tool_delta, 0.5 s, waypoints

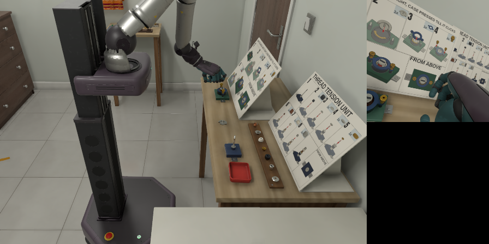R 162 611 1224, 26 96 9, 91 -21 -36, 20, tips 16 23 107, 17 71 108, 6 44 74, -10 40 66, -22 39 59. Base. Camera 1563, 1 57 82, 100 -1 0

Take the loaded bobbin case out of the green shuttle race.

R542473503484524445500t500500500i500500500m500500500r500500500l500500500 B500500500
